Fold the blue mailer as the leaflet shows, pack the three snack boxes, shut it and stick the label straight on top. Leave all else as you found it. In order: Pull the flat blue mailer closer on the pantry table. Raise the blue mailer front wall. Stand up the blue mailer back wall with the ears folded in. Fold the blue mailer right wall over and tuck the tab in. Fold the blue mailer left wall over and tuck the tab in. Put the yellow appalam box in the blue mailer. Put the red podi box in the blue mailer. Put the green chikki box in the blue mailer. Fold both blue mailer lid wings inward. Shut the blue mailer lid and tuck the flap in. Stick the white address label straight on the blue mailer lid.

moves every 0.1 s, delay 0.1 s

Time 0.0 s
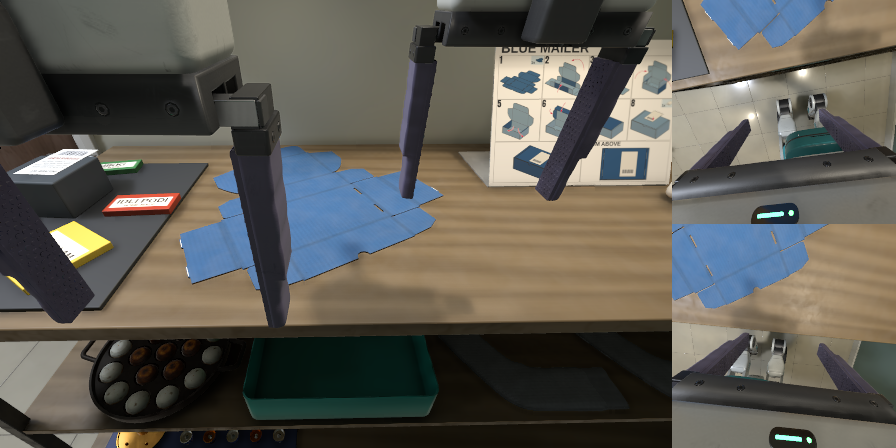C536 R536542315500600500600500497128e592488266 L474546282500600500600500497128e401493268 E501536

hold
R500498500 L500498500
R500493500e500493500 L500493500e500493500
R500487500e500486500 L500487500e500486500
R500482500e500481500 L500482500e500481500
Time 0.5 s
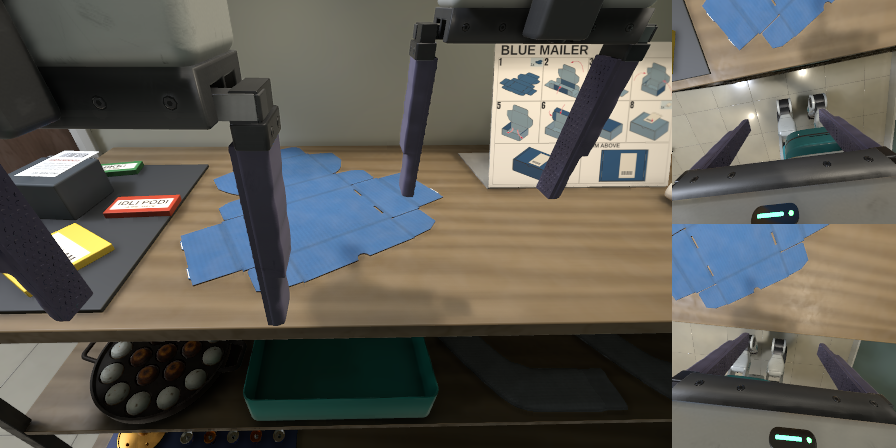C536 R536542315500600500600500497128e592488266 L474545282500600500600500497128e401493268 E501536

R500477500e499480500 L500477500e500479500
R500475500e499479500 L500475500e501479500
R500477500e499479500 L500477500e501479500
R500479500e500479500 L500479500e500479500
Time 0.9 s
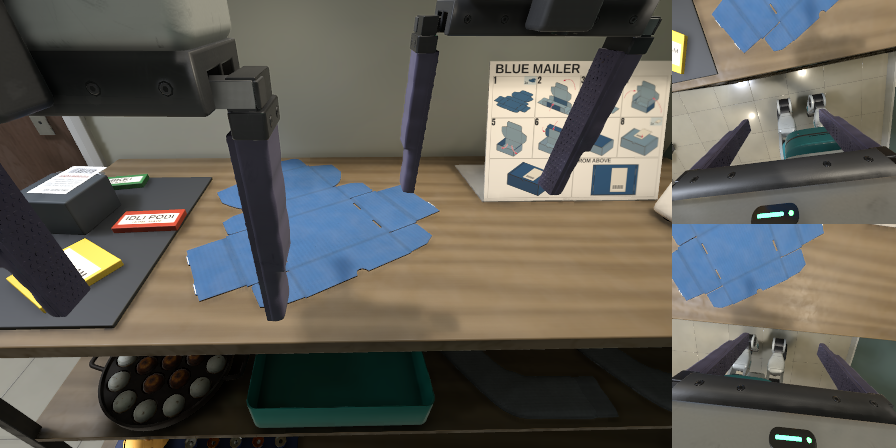C536 R536540315500600500600500497128e591488266 L474544282500600500600500497128e402492268 E501536

R500480500e500479500 L500480500e500479500
R500480500e500480500 L500480500e500480500
R500480500e500480500 L500480500e500480500
R500480500e500480500 L500480500e500480500
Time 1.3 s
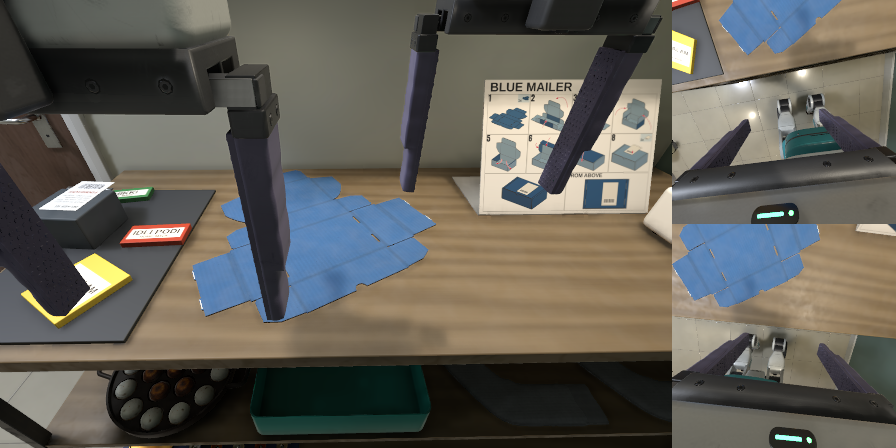C536 R536540315500600500600500497128e591487266 L474544282500600500600500497128e402492268 E501536

R500481500e500480500 L500481500e500480500
R500481500e500480500 L500481500e500480500
R500480500e500480500 L500480500e500480500
R500480500e500480500 L500480500e500480500
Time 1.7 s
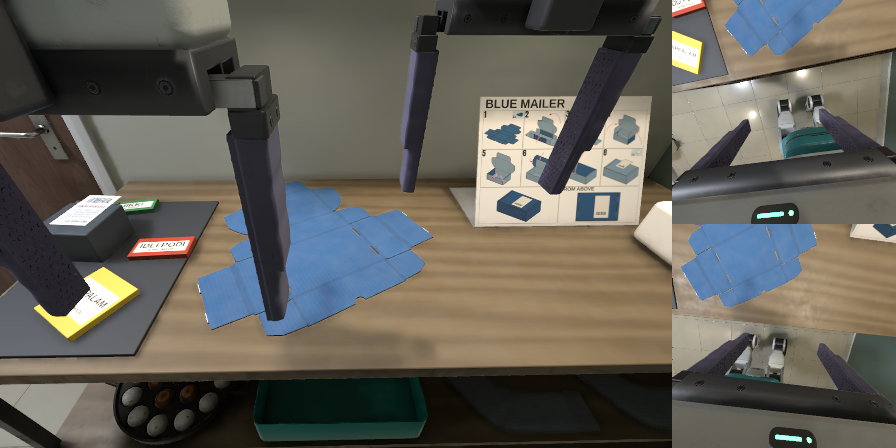C536 R536540315500600500600500497128e591489266 L474544282500600500600500497128e402493268 E501536

R500482500e501481500 L500482500e500481500
R500485500e501482501 L500485500e499482501
R500491500e502486501 L500491500e499486501
L500497500
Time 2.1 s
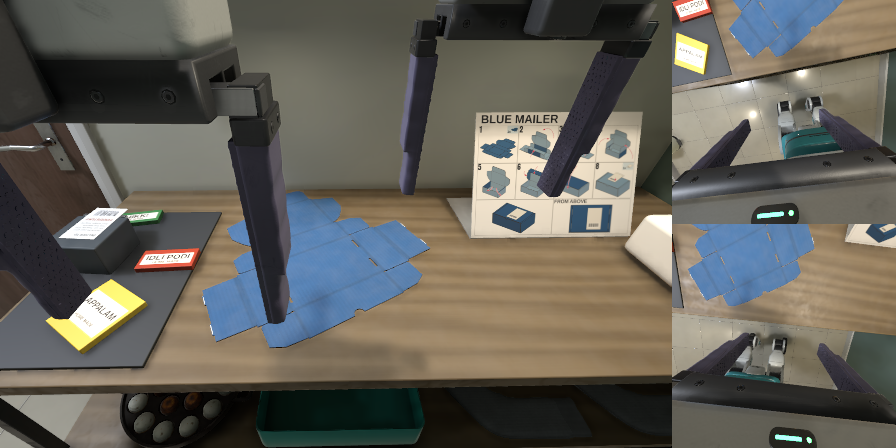C536 R536542315500600500600500497128e592488266 L474546282500600500600500497128e401493268 E501536

hold
hold
hold
hold
hold
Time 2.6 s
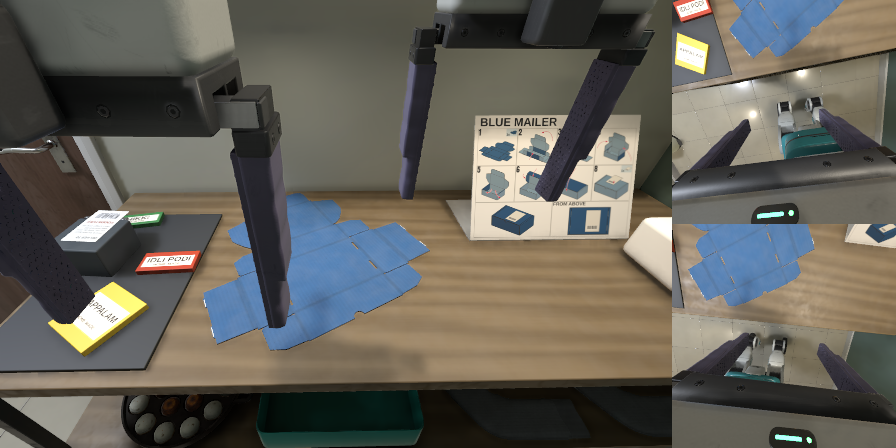C536 R536542315500600500600500497128e592488266 L474546282500600500600500497128e401493268 E501536

R499500500500501501500
R496501498499503503500
R492502496498505506500
R488503495496507510500
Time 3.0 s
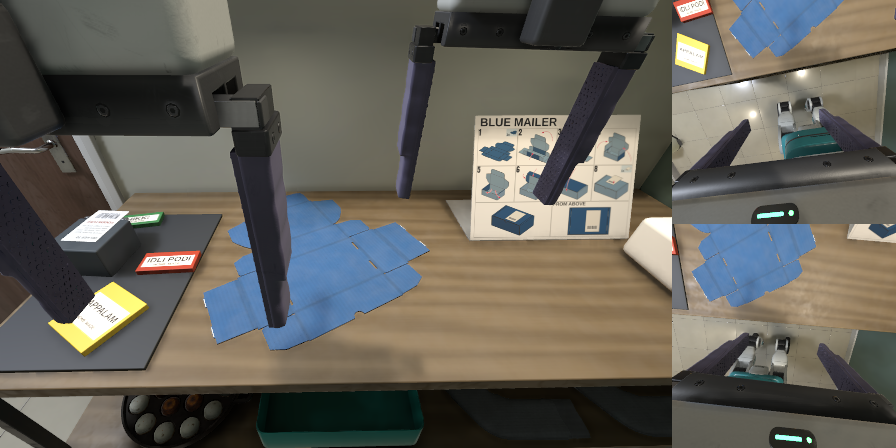C536 R534543314495600499600505493128e593489266 L474546282500600500600500497128e401493268 E501536

R484503494495510513500e510505498
R481502493493514515500e512505496
R478499492491517517500e515508497
R475496491488519520500e518511497
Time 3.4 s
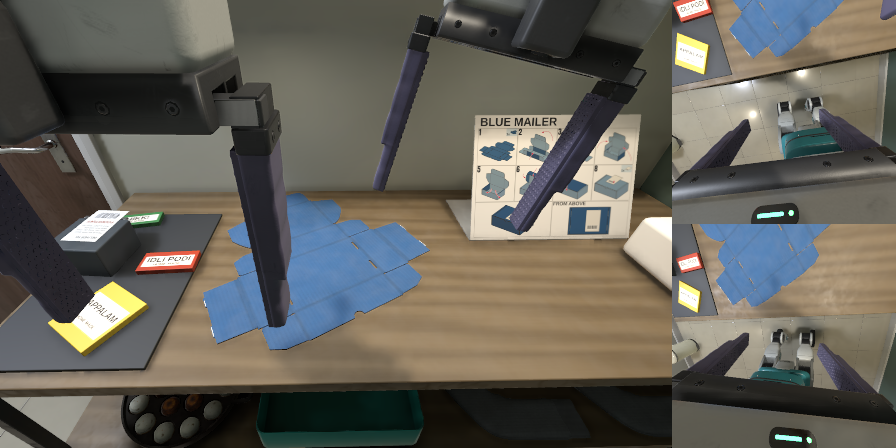C536 R526543311472596492593525471128e599492265 L474546282500600500600500497128e401493268 E501536

R473491491485522522500e520512496
R472485494482525524500e522514495
R473478496478528526500e524516494
R476471500473530527500e525519492
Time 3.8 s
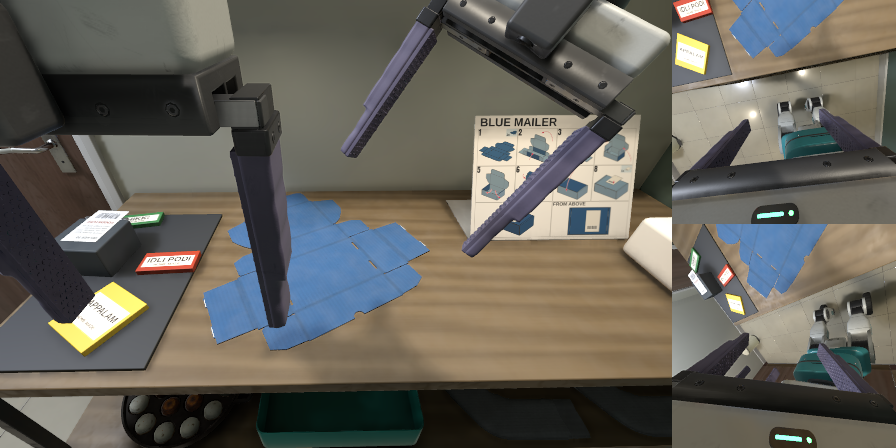C536 R515539308440579486567540437128e605496264 L474546282500600500600500497128e401493268 E501536

R480464507468531529500e524520491
R485459515463532530500
R491455522460532530500
R496456530457530529500
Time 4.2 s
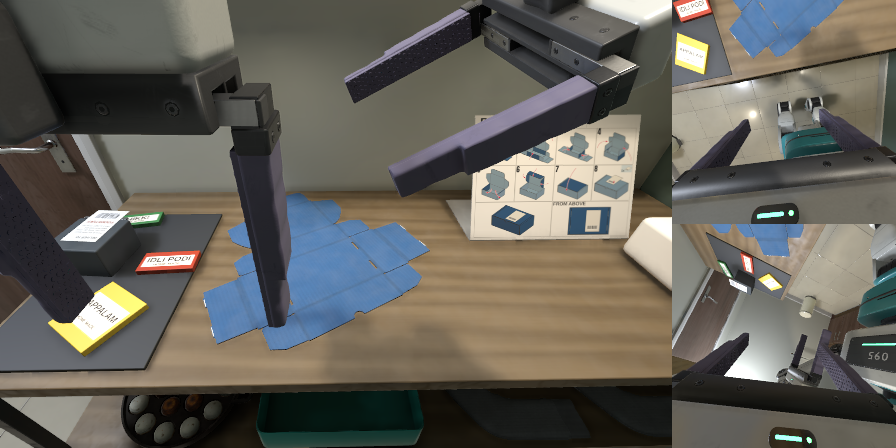C536 R507522312408539494512513402128e616504260 L474546282500600500600500497128e401493268 E501536

R498461537455528528500
R496468541455525527500
R494476543456523525500e501510507
R493484543456521523500e498508510
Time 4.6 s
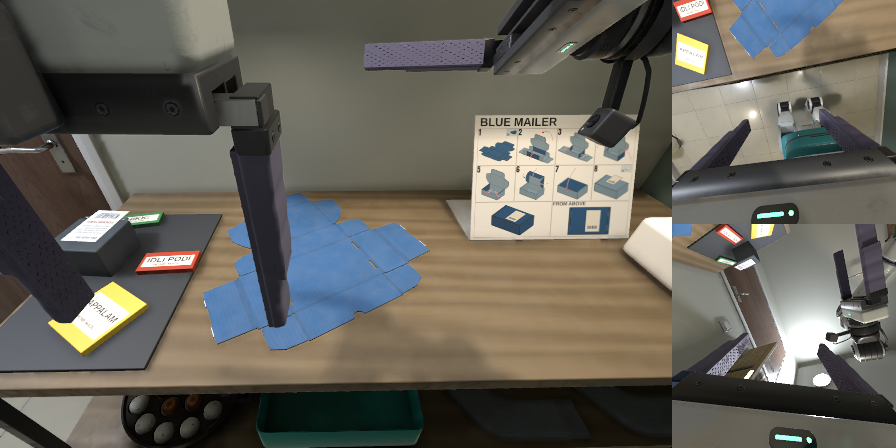C536 R505505331403500525480438424128e621511259 L474546282500600500600500497128e401493268 E501536

R495493541456520523500
R497502540456519523500
R500512538455519524500
R504522534455519524500e494509514
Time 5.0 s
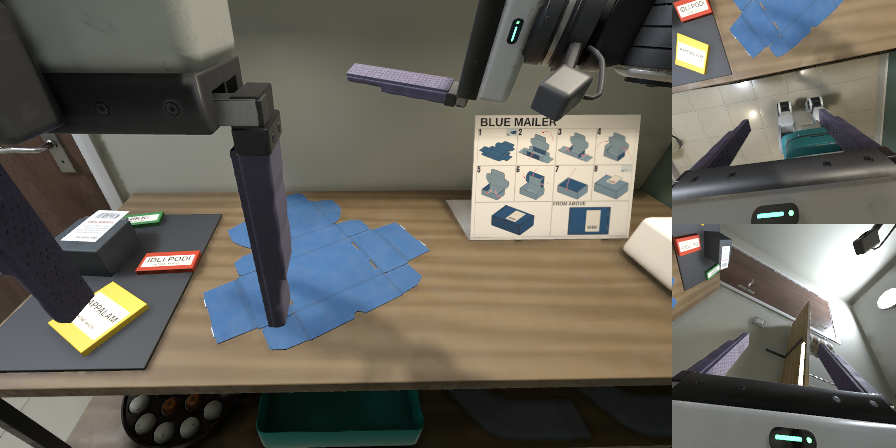C536 R504505347414495551493403478128e619512263 L474546282500600500600500497128e401493268 E501536

R507532529455520523500e494508513
R509538523455521522500
R510548514456521521500
R513552507458523519500
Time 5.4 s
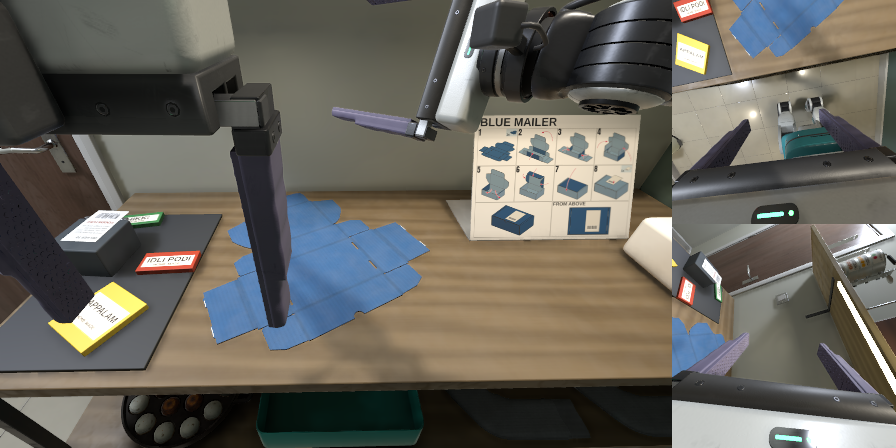C536 R507520359433512573531415542128e616516269 L474546282500600500600500497128e401493268 E501536

R517555501460524517500
R522556495463525514500e495508509
R527556489465525511500e497509507
R532554483467526508500e498507505
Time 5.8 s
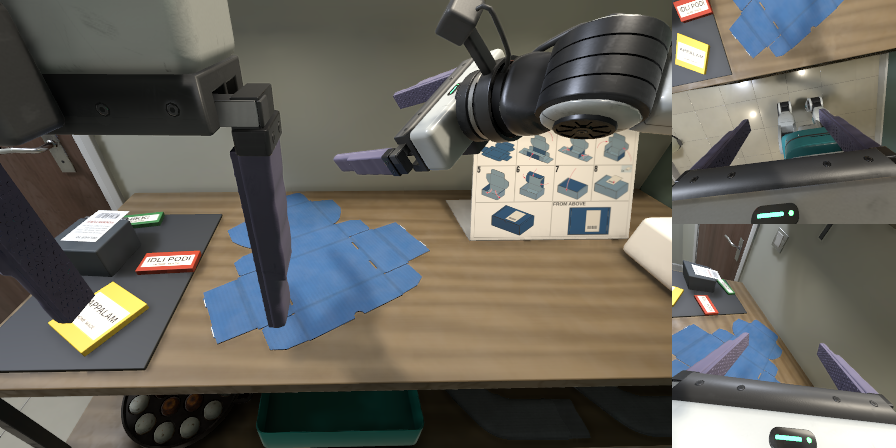C536 R515545358455544578568461562128e613520273 L474546282500600500600500497128e401493268 E501536

R535550478469526505500e498505504
R536545473471524502500e499505503
R536540469473523500500e500505502
R534534466475521498500e500503501
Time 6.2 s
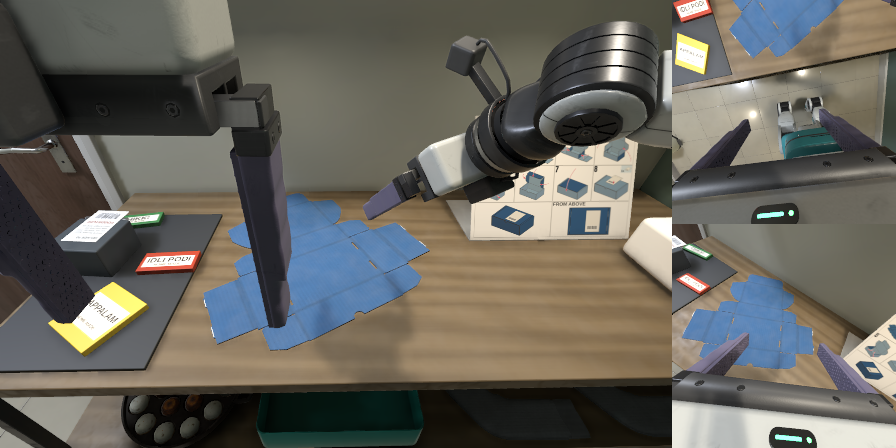C536 R530566347478575563591492542128e613523275 L474546282500600500600500497128e401493268 E501536

R531529464477519497500e500503501
R528523465480517496500e500503501
R526517466482515495500e501504501
R523512469484513495500e501504501
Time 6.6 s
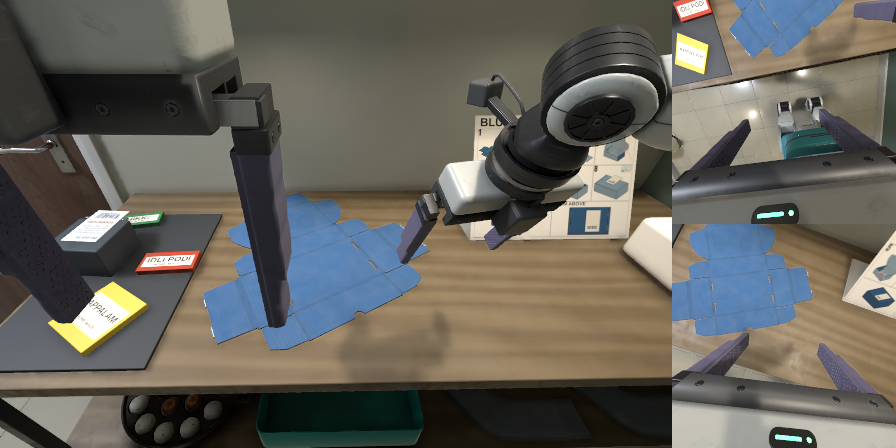C536 R545579329498593536599497513128e614525275 L474546282500600500600500497128e401493268 E501536

R519509472487511495500e500503501
R516506476489509495500e500502501
R513504480491507496500e500502501
R510503485493505497500e500502501
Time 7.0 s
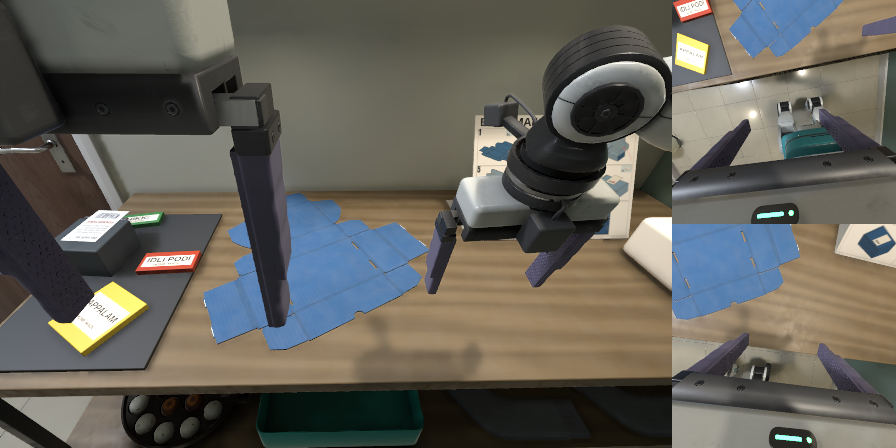C536 R551581319507598520600492501128e614526275 L474546282500600500600500497128e401493268 E501536

R507502489495503498500
R503500494497502499500
R501500498
hold
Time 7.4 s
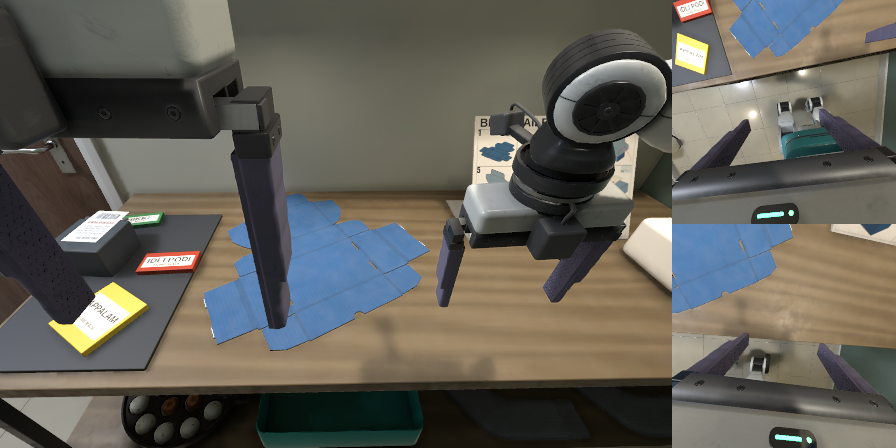C536 R554582315511599514599490497128e614527275 L474546282500600500600500497128e401493268 E501536

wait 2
L502500499499500499500
L505501497498499497500
L508503494496497495500
L512504491494496493500e496504500
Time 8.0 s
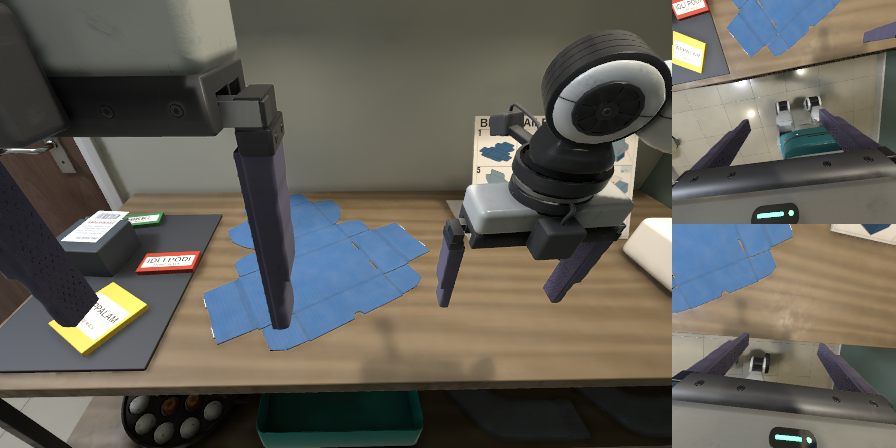C536 R554582315511599514599490497128e614527275 L475546281502600499600498498128e401493268 E501536

L516503490493496491500e495504499
L519502488491494489500e493506500
L523500486489493487500e491508501
L526497486487491485500e490510501
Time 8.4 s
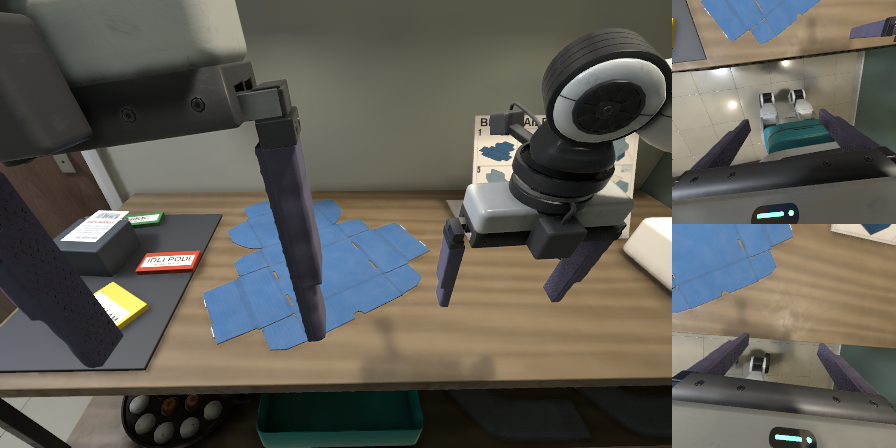C536 R554582315511599514599490497128e614527275 L482547277516598488599485506128e399495269 E501536

L528494485485489484500e489511501
L531490486484487482500e488512500
L533484489482485481500e488513500
L533478492479483481500e487514500
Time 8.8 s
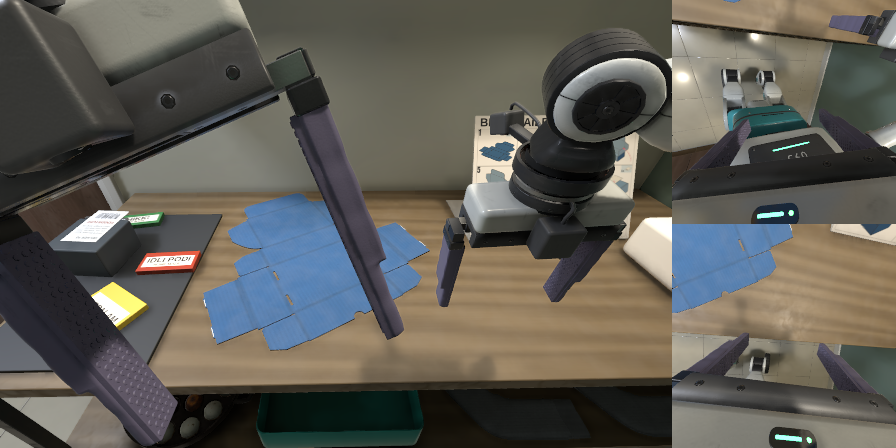C536 R554582315511599514599490497128e614527275 L496544270546584471587463532128e393501269 E501536

L532472498477481480500e487515499
L531467506475479479500e486516498
L528464516472477479500e485517497
L523462527470474480500e485518496
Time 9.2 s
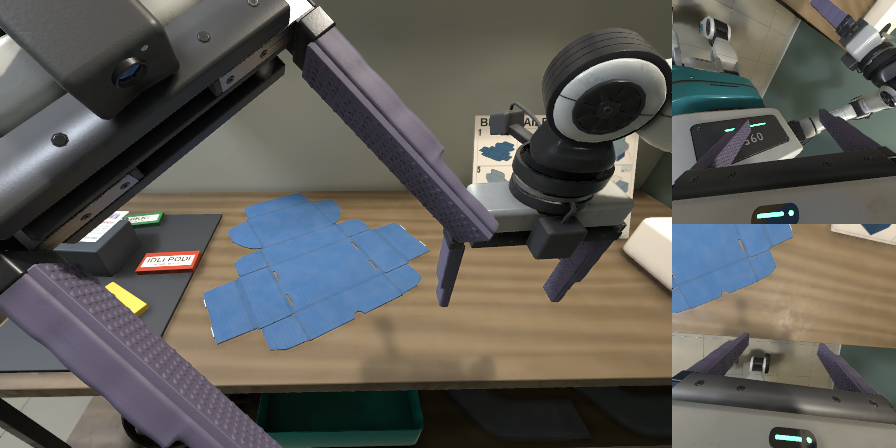C536 R554582315511599514599490497128e614527275 L509533269574557464564458565128e389506269 E501536

L516462539468472481500e485518495
L507465550466471481500e485520495
L498473562464470481500e485520494
L487484571462468482500e485521492
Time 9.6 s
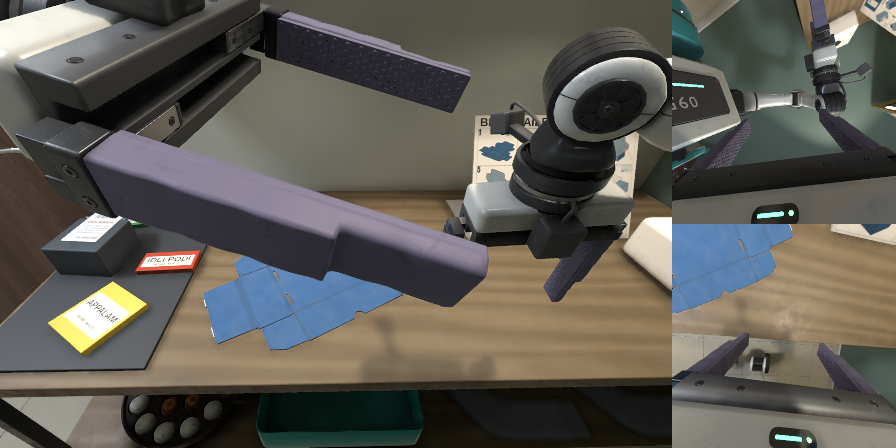C536 R554582315511599514599490497128e614527275 L516516286597518483520487597128e383513267 E501536

L476497578460467484500e485520490
L465514580458466485500e486519489
L456531578457466486500
L449547570456466487500
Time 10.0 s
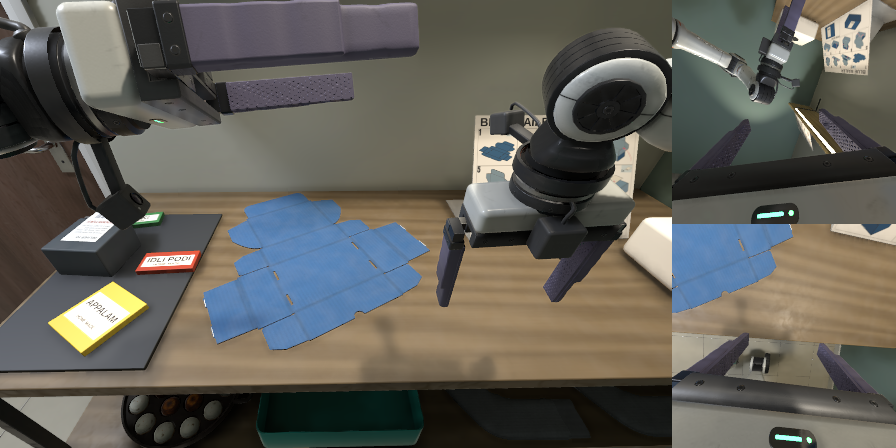C536 R554582315511599514599490497128e614527275 L504517324593497536472555578128e375524261 E501536

L445557560454466488500e491515491
L448560547453467486500e496511497
L455558535454468483500
L464549525456468480500
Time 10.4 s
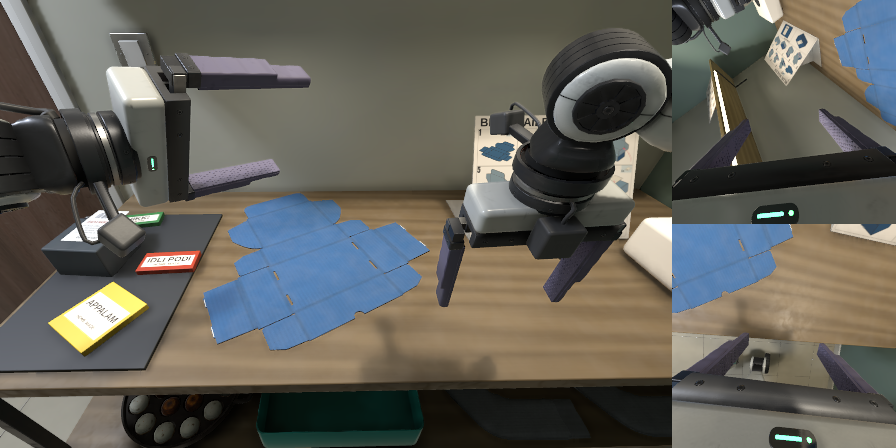C536 R554582315511599514599490497128e614527275 L483539346570516570464592514128e373529259 E501536

L472540515460469480500
L479533507464470480500
L482530501467470481500
L484529496470470482500e512500517
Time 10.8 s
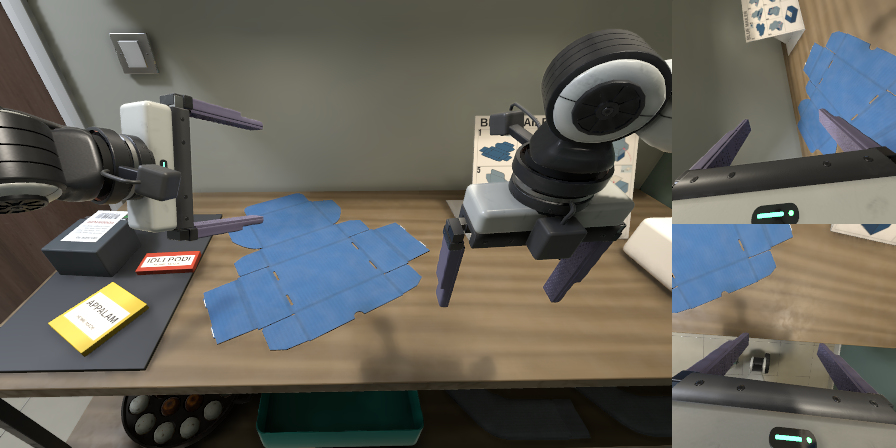C536 R554582315511599514599490497128e614527275 L469559354541549576510581442128e376529266 E501536

L486527490472470484500e511504517
L487525485474470486500e511503516
L488524481476471488500e511501514
L489521478477472490500e510502513
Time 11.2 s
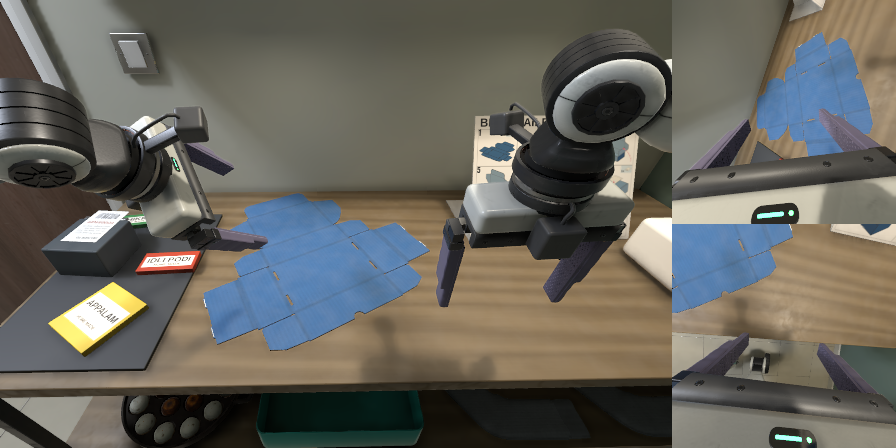C536 R554582315511598514599490497128e614527275 L463571348523572565556545430128e381530272 E501536

L490518476479473492500e510501512
L490515475481474494500e511502512
L491513474483475496500e510502511
L492510474484477498500e510502511
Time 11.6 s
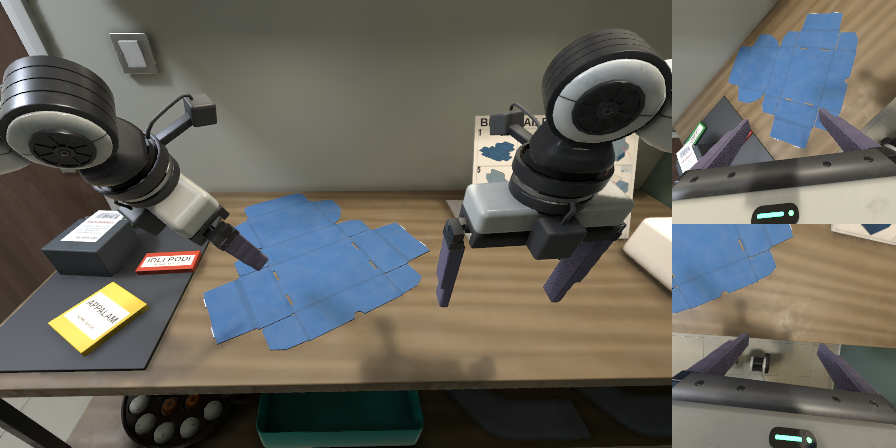C536 R554582315511599514599490497128e614527275 L458579337509588547585517450128e385531277 E501536

L492507476486480499500e510503510
L493505477488482500500e507504508
L493504479489484501500e508503508
L494502481491486501500e508502507
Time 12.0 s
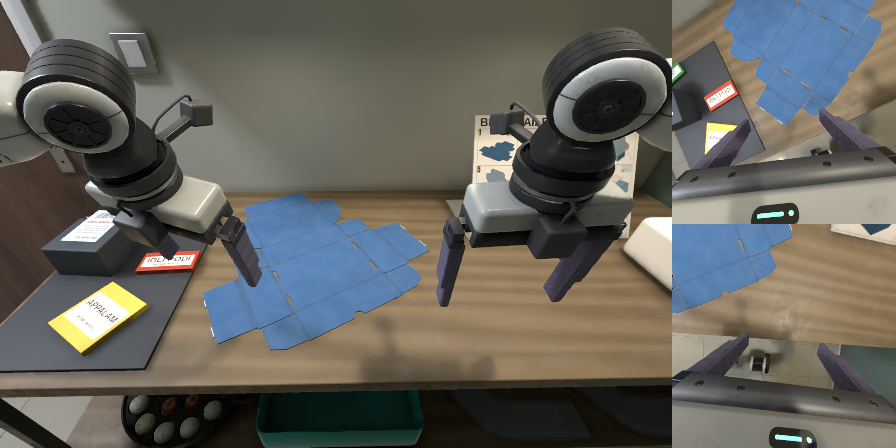C536 R554582315511598514599490497128e614527275 L455582327499596529597509476128e388533281 E501536

L495501484493488502500e505501505
L496500486494490502500e505502505
L497500489495492501500e503502503
L497500492496494501500e504501503
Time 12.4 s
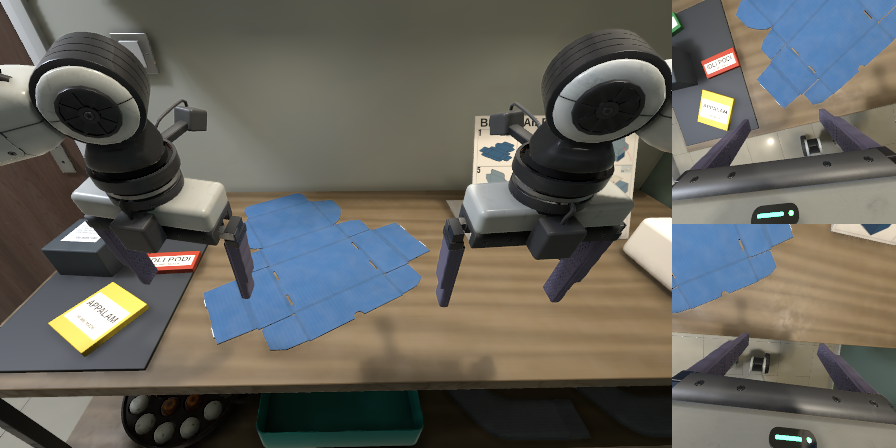C536 R554582315511599514599490497128e614527275 L453582320493598519599509491128e389533282 E501536

L498500494497496501500e502501502
L499500497
hold
hold
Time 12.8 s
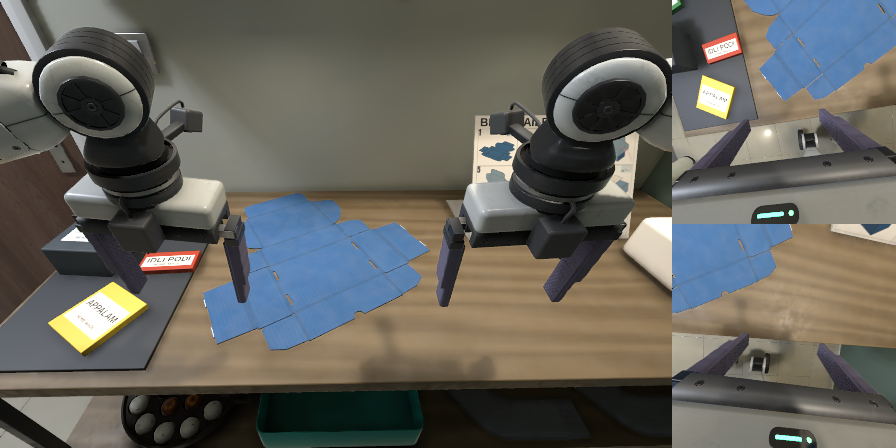C536 R554582315511599514599490497128e614527275 L452582318490599514599510497128e390534283 E501536

hold
E512503
E535511
E560518
E571521
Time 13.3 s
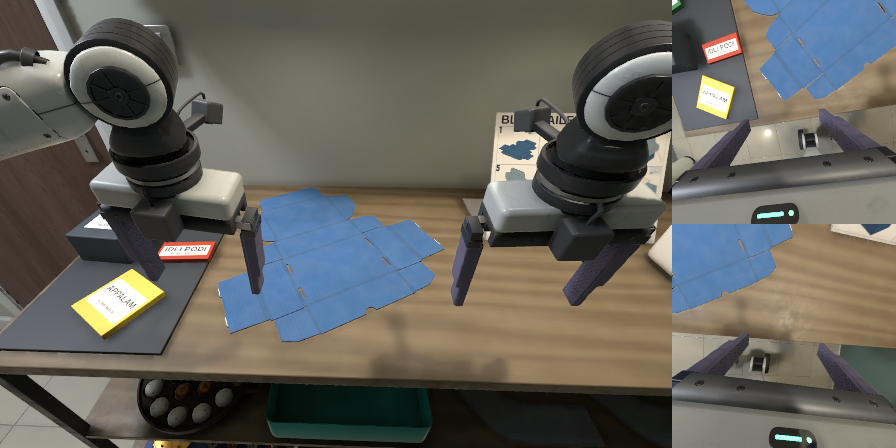C538 R561581311512599513599490489128e618527266 L460581322492599515599510489128e395533292 E506538

E559517
hold
hold
hold
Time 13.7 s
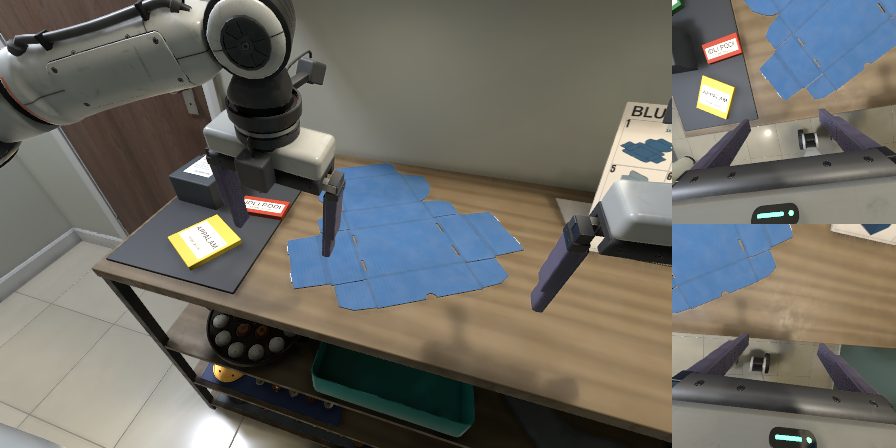C542 R579580294514599510593490466128e623525237 L483580329496599517593510466128e413531315 E520542

hold
hold
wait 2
R502505517503497500472 L500505508500497501472e500497500
R503510535506494499460 L501510516500494501460e501494500
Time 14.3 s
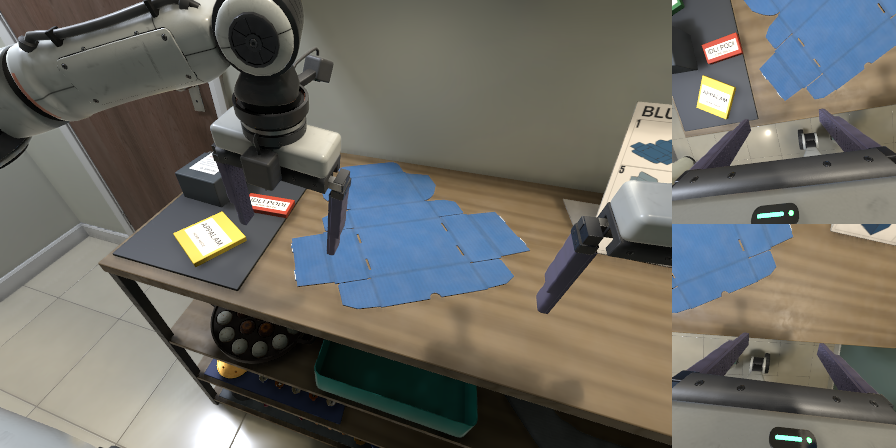C542 R579581297514598512594490467128e623526238 L484581331495598517594510467128e414531316 E520542

R504515550509492499460 L502515524501492500460
R504518559512490499460 L501518528501491500460
R505519564513489499460 L501519530501491500468
R505519565513489499460e491513517 L501519530501491500469
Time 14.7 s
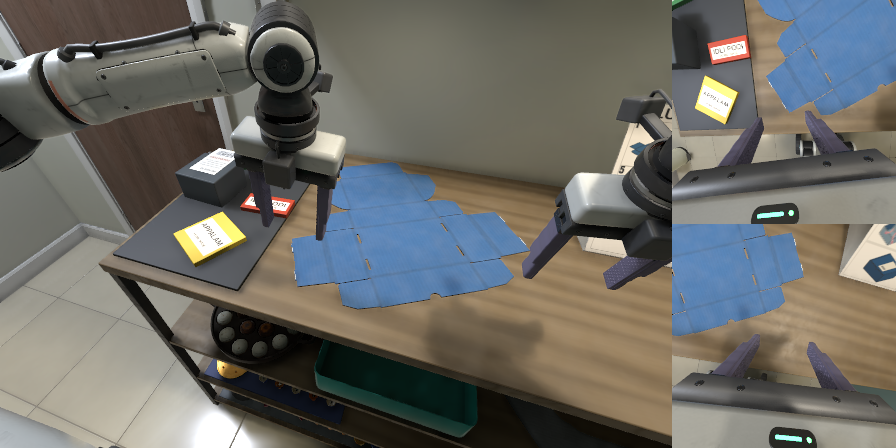C542 R581588321513595528598493479088e620531245 L484588342492598516597511480064e416533317 E520542

R505519565513489499460e490513517 L501519530501490499500
R505518564514489499460e490515516 L501519530501490499482
R504518564514489499460 L501519530502491500500
R504517564514489499460 L502519529502491500482
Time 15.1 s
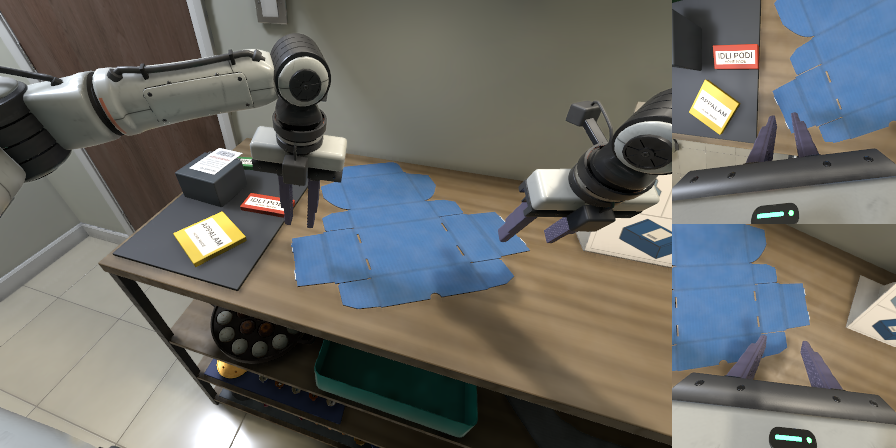C542 R583595346509589544600494492054e617535250 L485596354491598516599511493028e420535318 E520542

R504517565514489499463 L502519530501490500500
R504517564513489499460 L501519529501490500490
R503517560513490499460e474521523 L501518528502491500500e515504502
R503515557513490499467e470519523 L501517526502492500500
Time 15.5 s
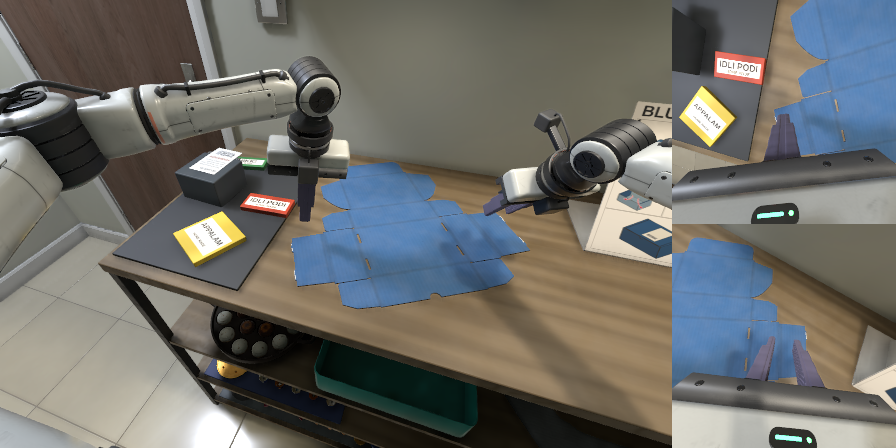C542 R585604377500578562599493509011e605547262 L485605368487598515599511509000e428540321 E520542

R503512550511492499500 L501513523501493500500
R503510541509494499500 L501512519501494500500
R501507528507496499500 L501508513501496499500
R501503512 L500504505
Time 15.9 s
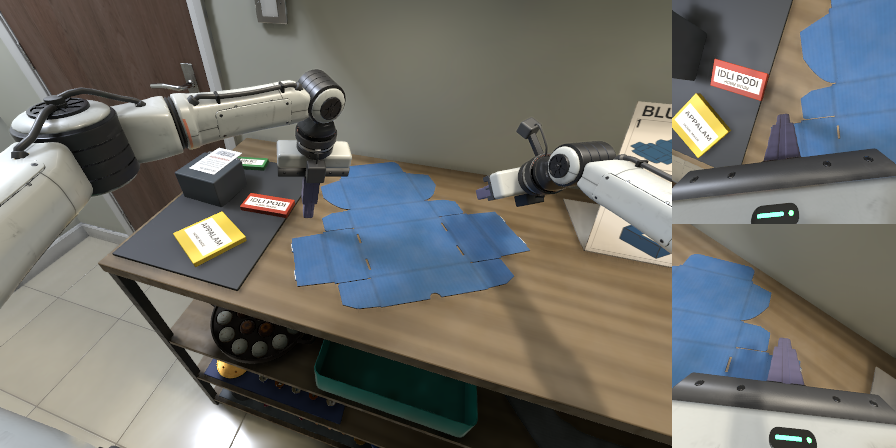C542 R586609393494571571598490518000e593553270 L486610376486598515598511518000e434542322 E520542

hold
hold
R500500501
hold
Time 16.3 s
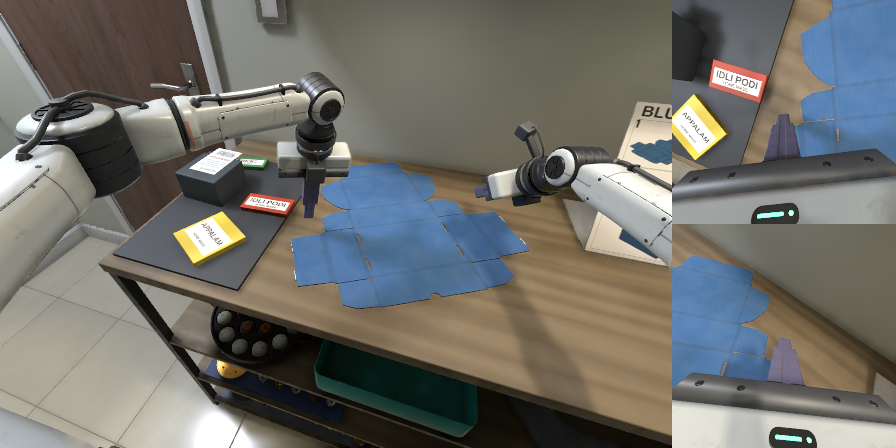C542 R586609395494569572598489518000e589554272 L486611377487598515598511519000e434542322 E520542

hold
hold
R500508500 L501508500
R500517499 L501516499
R501522498 L501522498
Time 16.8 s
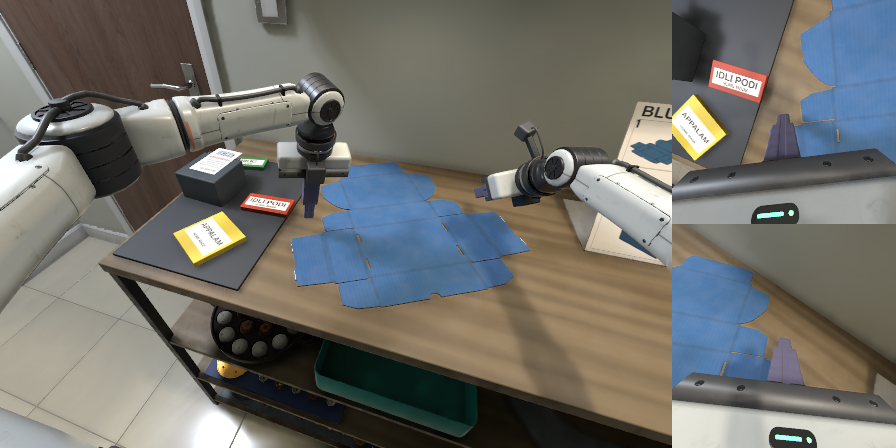C542 R587612395494569572598489518000e588556272 L486613377487598515598510519000e435544322 E520542

R501521497 L501522497
R502515493 L501515493
R503507487 L501507489
R503502479500501500500 L501502488500502500500
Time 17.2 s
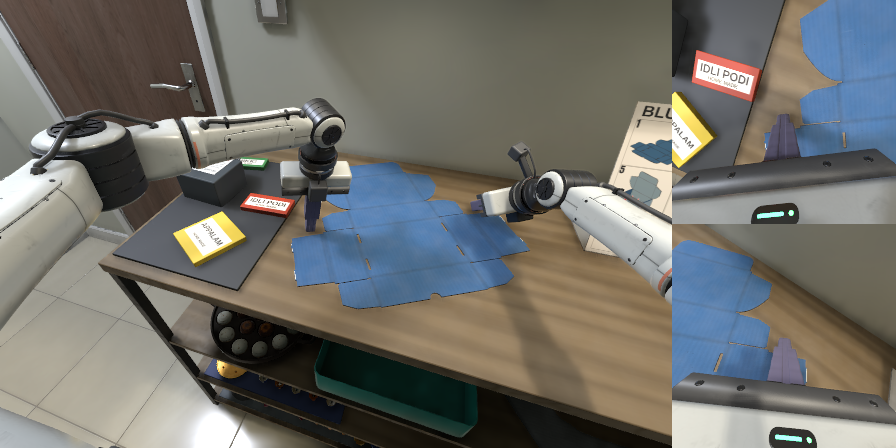C542 R587619393494569572598489518000e589559270 L486620375487598515598511519000e434547321 E520542

R503501472499503500500e537493478 L501501488500503500500
R503502469499505501500e534491478 L500500490500505500500
R502502469500506501500 L499500492499506500500
R501502469500507500500 L500500493499507500500
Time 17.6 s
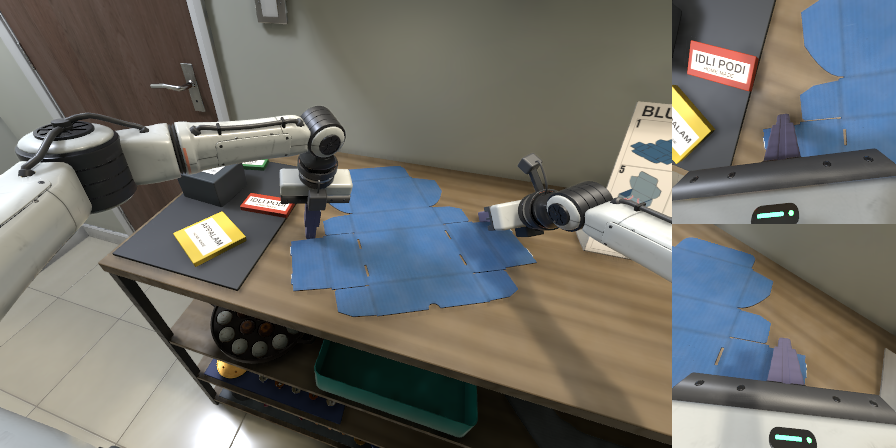C542 R588619381498569573599489513000e607557259 L486621370487598516599511513000e430547321 E520542

R501502469499507500500 L501501493500507500500
R501502470499507501500 L500500494500507500500
R501502470499507501500 L500500493500507500500
R501502470499507500500 L500500493500507500500e496496500
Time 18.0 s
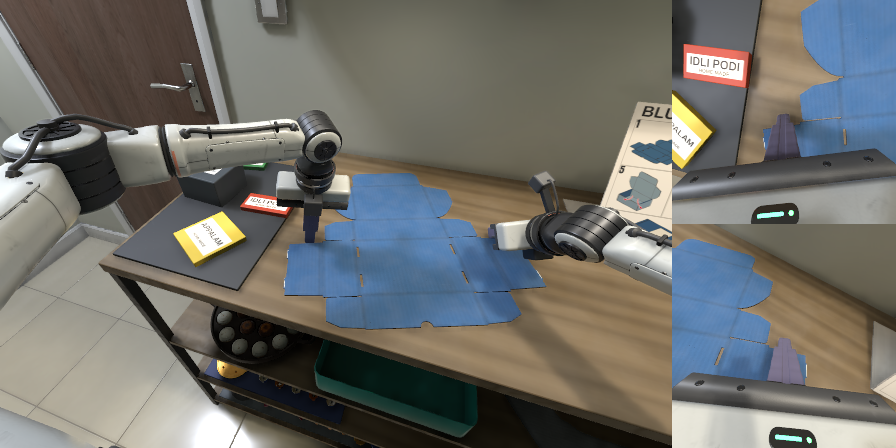C542 R589619369505568573599489503000e614557252 L486621367489598517599511503000e428547321 E520542

R500502470499507500500 L500500493500506500500
R500502471498506500500 L501500492499506500500
R500502472498506500500 L501500492499506500500
R500502472499506500500e509499486 L501500492500506500500
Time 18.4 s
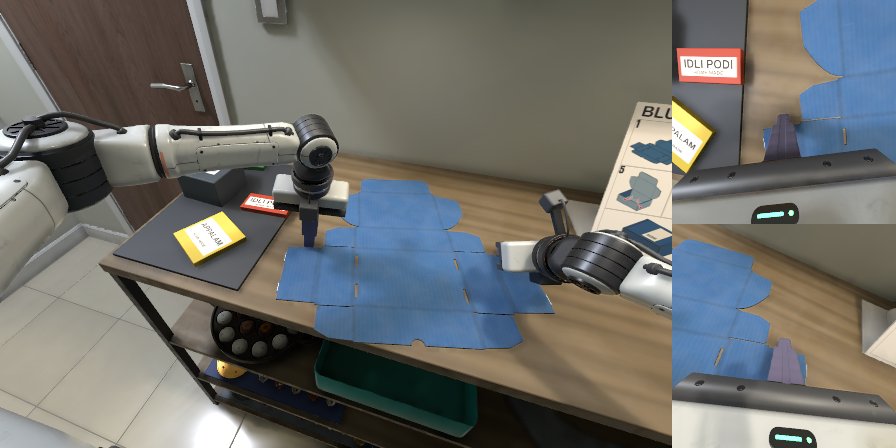C542 R589619356512569572599489493000e619559244 L487621364491598518599511493000e425546320 E520542

R500502472499506500500 L502500492500505500500
R500502472499506500500 L502500492500505500500
R499502472499505500500 L503500492500506500500
R499502472499505500500 L503500492500506500500
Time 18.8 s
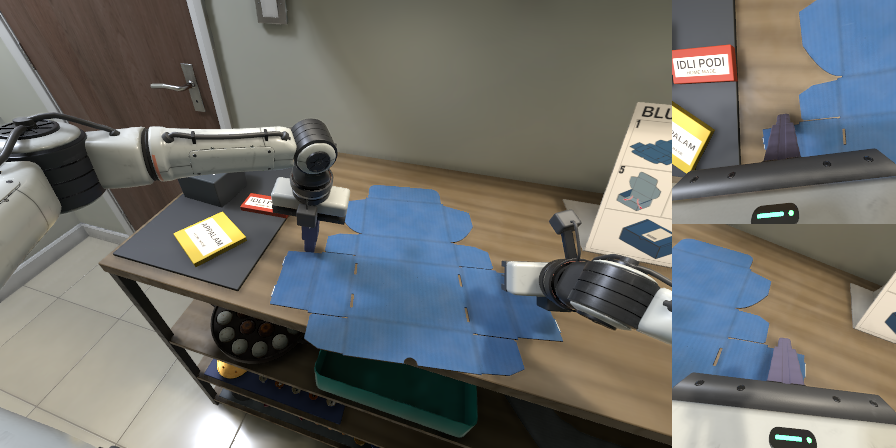C542 R589619344519568570598489484000e622559238 L487621360492598519598511485000e423546320 E520542

R499502473499506500500 L502500492500505500500
R499502477499505500500 L502501493500504500500
R499500483499504500510 L502500495499504500510
R500494492499502500507 L502493499499502500506
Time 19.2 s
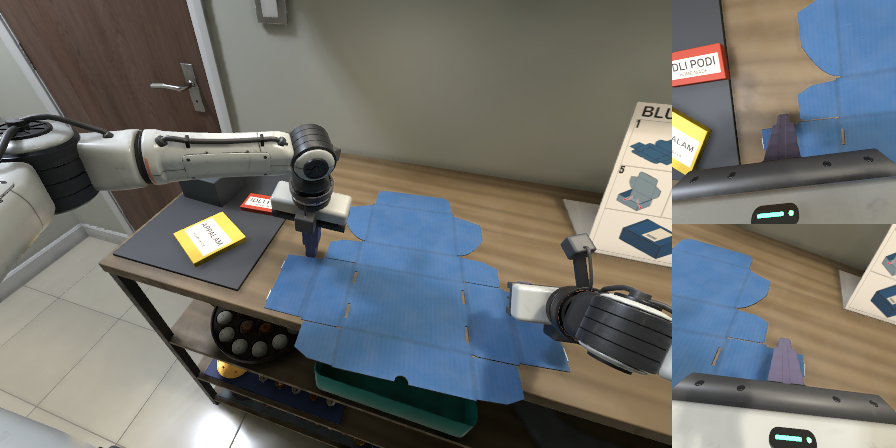C542 R588619332524568569597489477000e624561233 L488621357494598520597511477000e422546319 E520542

R500485498498501501510e502489502 L501485502500501500510
R498470493494502502500e503479505 L500472496
R496460481488503503512e503473506 L498461486499501501514
R492459466482504506500e502470506 L496457474499502501500
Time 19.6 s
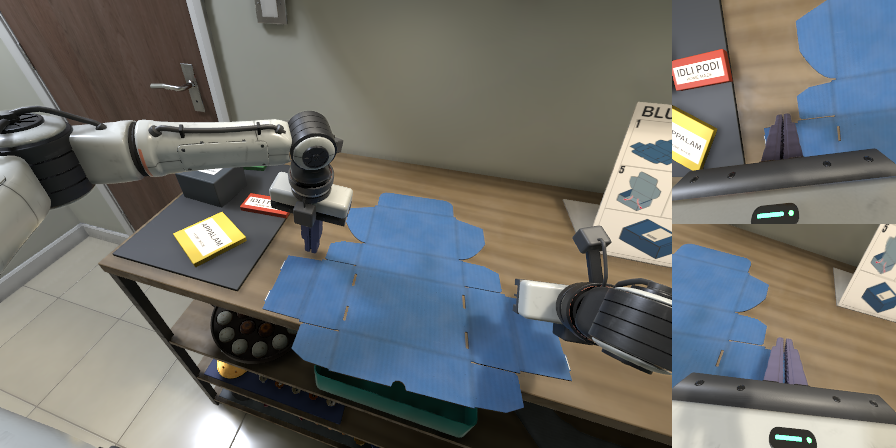C542 R587610327525573563596490474006e626554234 L489612355494598519596511474002e420541319 E520542

R489464454476506507504 L493460465499503501510
R487467447473507508500 L492463460498504500500
R486470446473507508500 L492467458498504500500e488483494
R488475453476506507500e496478509 L493474463498503501500e494489496
